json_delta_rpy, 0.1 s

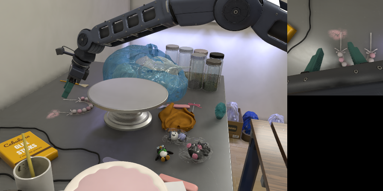R 178 992 113, -14 47 -87, 91 42 8, 62. Camera -615 480 510, 88 22 -42, 26 -97 3

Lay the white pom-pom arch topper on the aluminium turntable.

{"arm": {"position": {"x": 2.5, "y": 8.5, "z": -12.4}, "rotation": {"roll": 0.0, "pitch": 0.7, "yaw": -0.6}}}
